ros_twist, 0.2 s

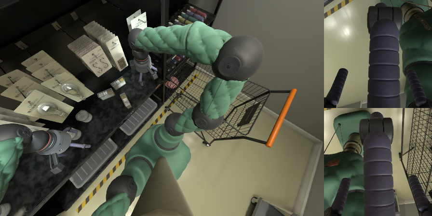R 346 -294 1182, 4 -2 -100, 38 -93 3, 102. L 325 187 1193, 0 0 -100, 0 -100 0, 102. Camera 9 -43 1724, 23 -28 -93, -77 -64 0

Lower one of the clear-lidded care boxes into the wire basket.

right_twist: {linear: {x: -0.002, y: -0.003, z: -0.079}, angular: {x: 0.00, y: 0.00, z: 0.00}}
right_gripper: {position: 0.102}
left_twist: {linear: {x: 0.003, y: 0.002, z: -0.081}, angular: {x: 0.00, y: 0.00, z: 0.00}}
left_gripper: {position: 0.102}
